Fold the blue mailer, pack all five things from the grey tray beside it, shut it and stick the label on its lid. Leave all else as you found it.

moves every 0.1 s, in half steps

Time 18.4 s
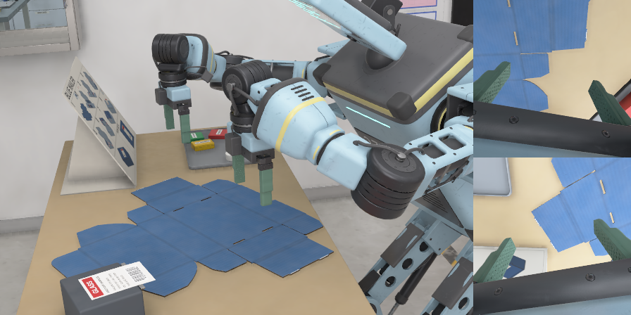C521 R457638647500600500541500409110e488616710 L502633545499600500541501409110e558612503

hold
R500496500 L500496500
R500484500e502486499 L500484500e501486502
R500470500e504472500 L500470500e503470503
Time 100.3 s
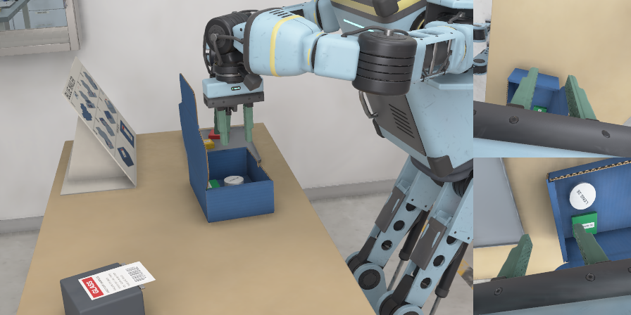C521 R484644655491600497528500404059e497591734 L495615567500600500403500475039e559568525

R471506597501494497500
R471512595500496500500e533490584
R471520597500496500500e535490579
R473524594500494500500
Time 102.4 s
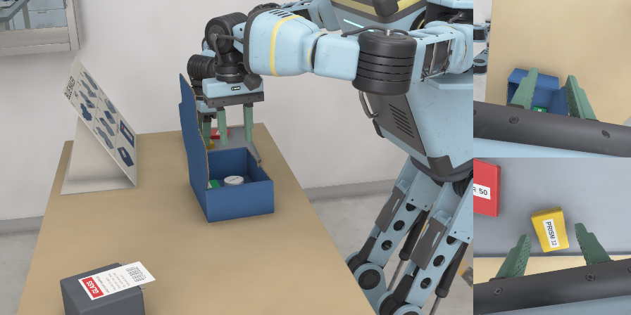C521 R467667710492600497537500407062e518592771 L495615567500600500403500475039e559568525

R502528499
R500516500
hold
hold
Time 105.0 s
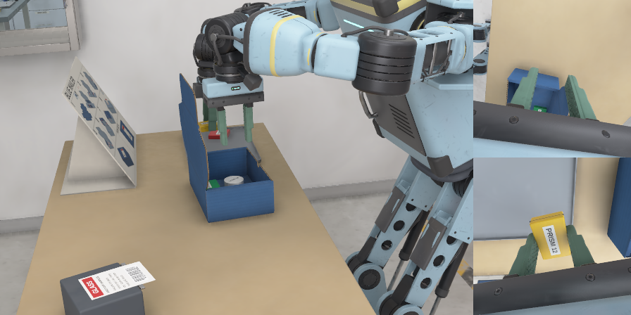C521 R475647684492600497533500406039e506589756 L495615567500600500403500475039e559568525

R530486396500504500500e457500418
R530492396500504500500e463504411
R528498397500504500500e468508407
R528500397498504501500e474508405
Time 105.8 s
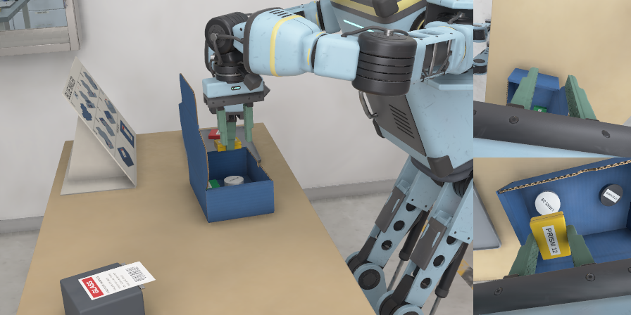C521 R489644636492600498527500404039e494591715 L495615567500600500403500475039e559568525

R518532426e506518427
R509558456498502501500e509530458
R499572481
R496578495
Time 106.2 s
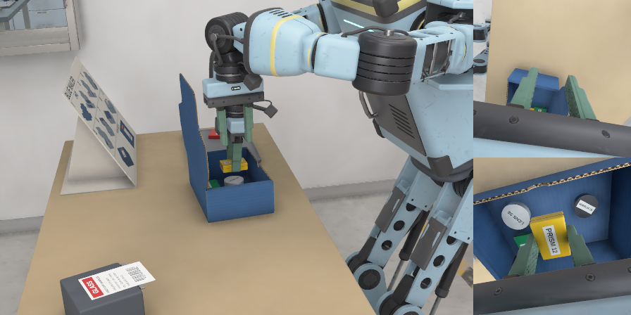C521 R492655624492600498525500403039e496597703 L495615567500600500403500475039e559568525

R496572500
R498560501
R498546501
R500534500
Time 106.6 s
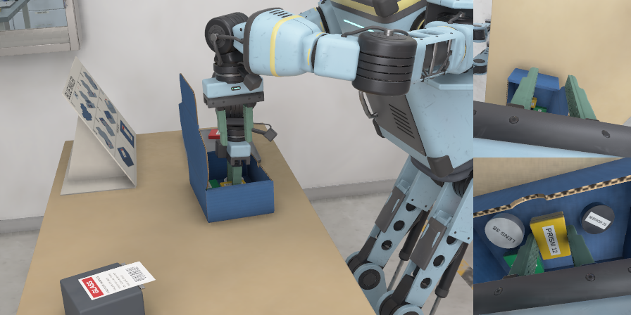C521 R491668624492600498525500403039e498604703 L495615567500600500403500475039e559568525

R500518500
R500506500500500500514
R500500500500500500511
hold
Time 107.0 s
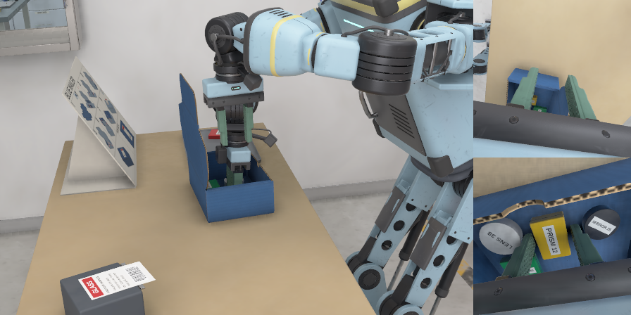C521 R491670624492600498525500403050e499605703 L495615567500600500403500475039e559568525

hold
hold
hold
R500478500
R500454500e490472502
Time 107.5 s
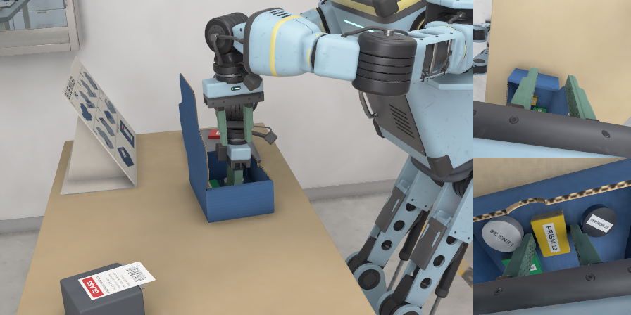C521 R491667624492600497525500403050e499605703 L495615567500600500403500475039e559568525

R498428501e486458503
R499416503e487456505
R500408515500496500500e485454517
R498416533500490500504
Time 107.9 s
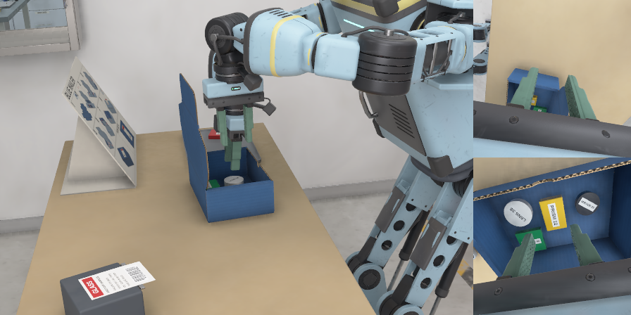C521 R491649627491600497527500404050e496595705 L495615567500600500403500475039e559568525

R491446566499480503500
R489478592497472503503
R488496606496468501500
R488500608498466501503
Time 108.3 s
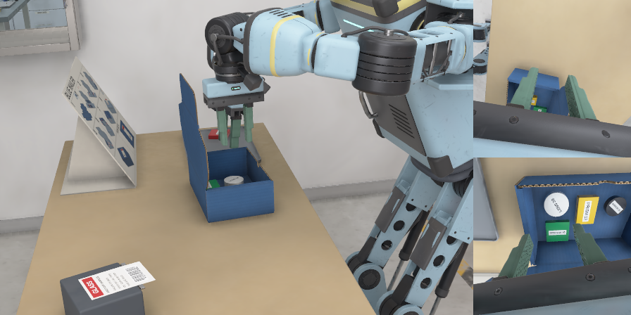C521 R488644646490599493547498412060e495592725 L495615567500600500403500475039e559568525

R490502605499466503500e525488615
R490502605497468503503e534484614
R488504606496468501500
R488510608498468501503
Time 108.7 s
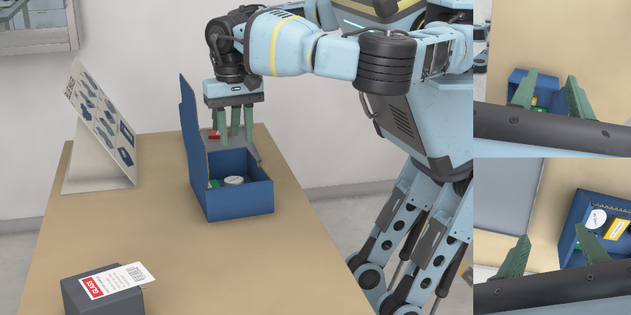C521 R485645669491599488567497426066e502589750 L495615567500600500403500475039e559568525

R490514605497468503500
R489518603497468503503
R489520603499468503500
R489524603498468501503
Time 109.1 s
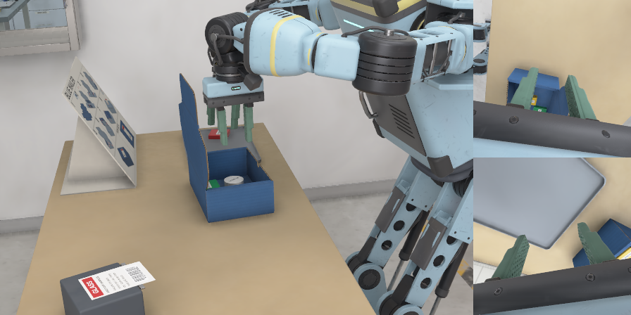C521 R483649691492598484583498444072e516588770 L495615567500600500403500475039e559568525

R489524603496468501500
R490524605497468503503
R490524605497466503500
R489524603497466503500
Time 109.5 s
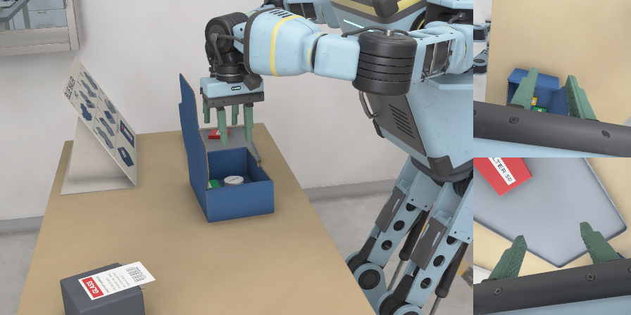C521 R480654714494598479594498466075e531585783 L495615567500600500403500475039e559568525

R488522597497470503500
R490520585497474503503
R495514564499480503500
R497510542501486502500
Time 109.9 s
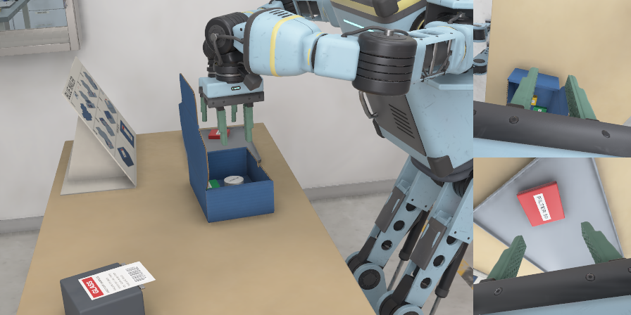C521 R478658730496597477599500483078e540582788 L495615567500600500403500475039e559568525

R496506527500490500500
R497506520500494500500
R499504513
hold
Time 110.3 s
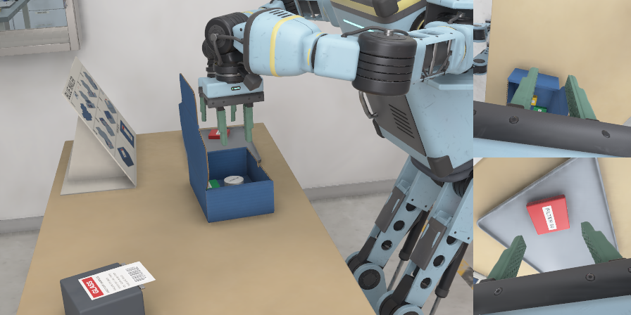C521 R478659734497597476599500487078e541582789 L495615567500600500403500475039e559568525

hold
hold
R500516500
R498534501
R499540503
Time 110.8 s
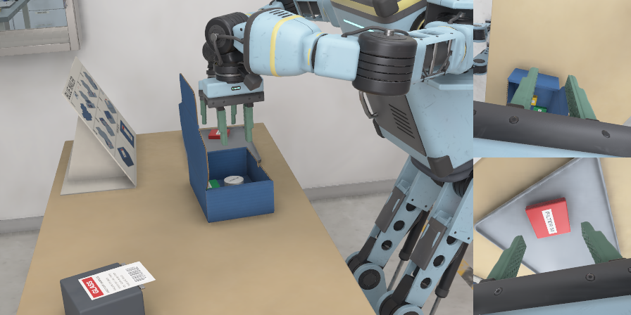C521 R478661734497597476599500486078e540583788 L495615567500600500403500475039e559568525

R499536503
R500532500
R500526500e492500497
R503516501
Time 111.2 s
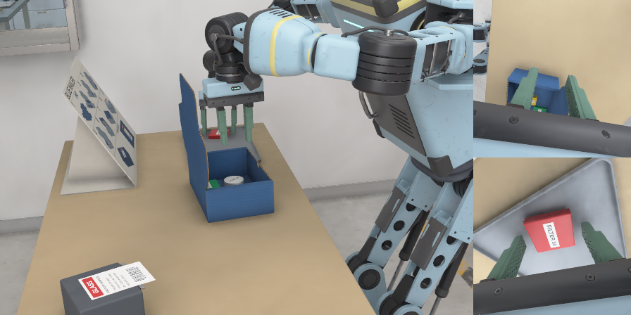C521 R478670734497597477599500487078e538585787 L495615567500600500403500475039e559568525

hold
hold
R500500500
R500500500500500500494
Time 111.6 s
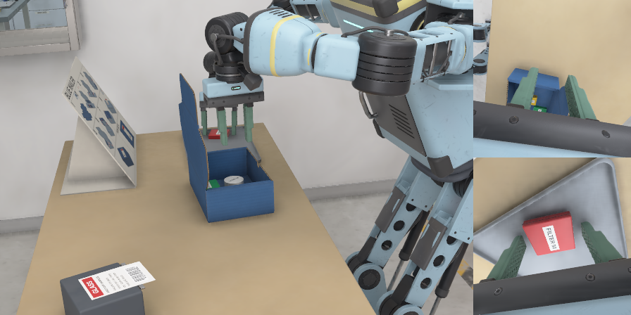C521 R478670735497597476599500486078e538584787 L495615567500600500403500475039e559568525

hold
R500500500500500500494
hold
R500500500500500500494
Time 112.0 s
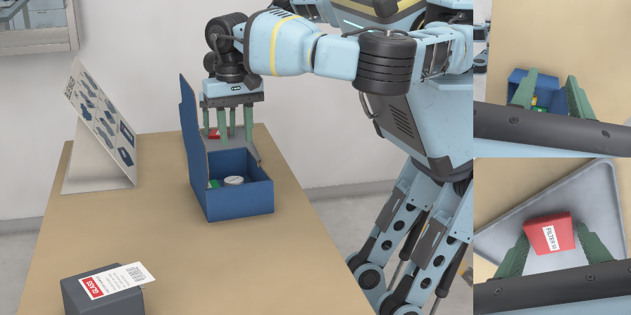C521 R478670735497597476599500486061e538584787 L495615567500600500403500475039e559568525

hold
R500500500500500500494
hold
R500500500500500500494
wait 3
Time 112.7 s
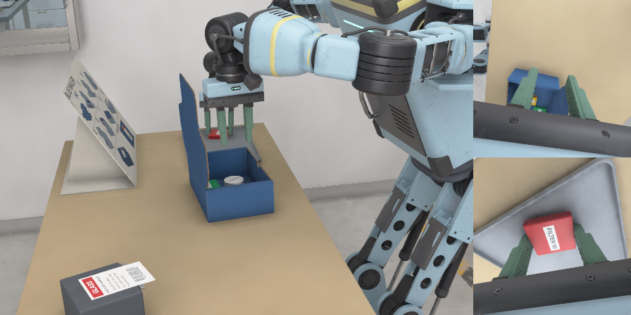C521 R478670735497597476599500486057e538584787 L495615567500600500403500475039e559568525

R500474500
R499448496500502500500
R500428478500506500500
R501424454500512500500
